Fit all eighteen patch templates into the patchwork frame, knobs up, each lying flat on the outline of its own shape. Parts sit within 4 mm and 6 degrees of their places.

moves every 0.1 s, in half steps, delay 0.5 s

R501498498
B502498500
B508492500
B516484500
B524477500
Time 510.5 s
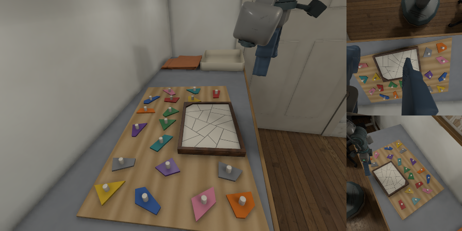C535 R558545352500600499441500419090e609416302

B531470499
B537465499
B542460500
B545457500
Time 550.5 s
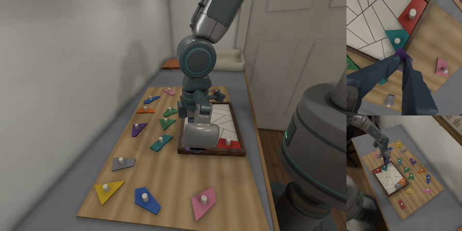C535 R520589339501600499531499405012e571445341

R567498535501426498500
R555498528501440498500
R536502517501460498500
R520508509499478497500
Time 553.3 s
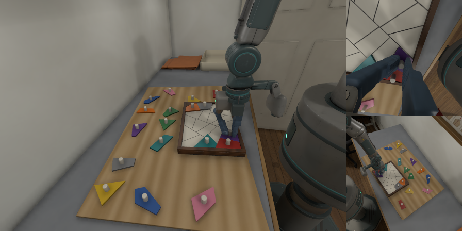C535 R547598352503600498598497482013e574442350

hold
hold
hold
R504476500
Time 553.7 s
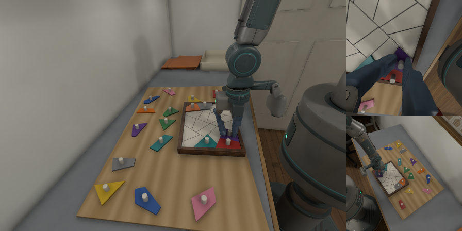C535 R547598352504600499598496482019e574442350

R504456500
R500458507500504500500
R493474517500510500504
R478488538502524501500
R465494559502538501500
R455498580502552501500
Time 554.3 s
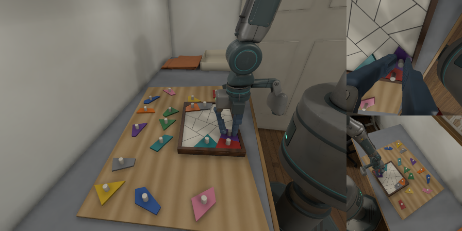C535 R547594352503600499598496482019e579439350

R446498596502564501500
R443498601502568501500
R443498601503566502500
R443496601503566502500
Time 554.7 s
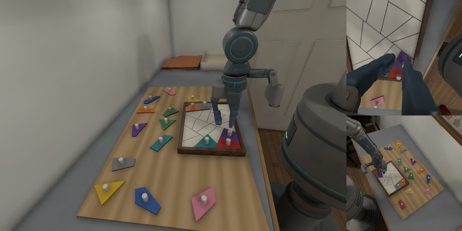C535 R542590360503600499594497466023e580439354

R440496602503568502500
R440498602504568500500
R441498600504566500500
R441498600503566502500
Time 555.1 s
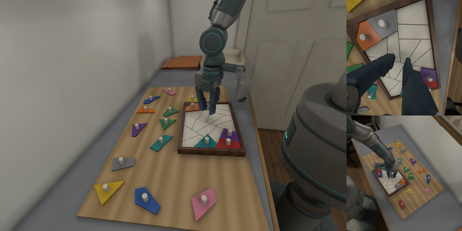C535 R528591384502600498562497421023e576444365

R441498600502566504500
R438498601502566501500
R438496601502568501500
R438498601503568502500
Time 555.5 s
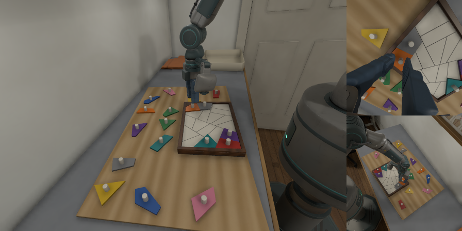C535 R516591403502600499521499402023e570452376

R441500595503564502500
R449508582502554504500
R460518564502542504500
R473520542502528501500
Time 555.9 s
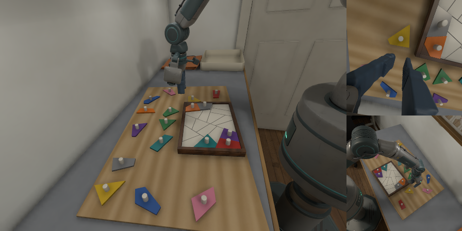C535 R503591425502600499470499405023e564464387

R484518523502516501500
R494510510502508501500
R499502502
hold
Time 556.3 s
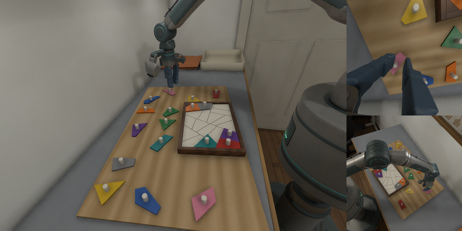C535 R491593443501600499434500425023e559479396

hold
hold
hold
R501516498
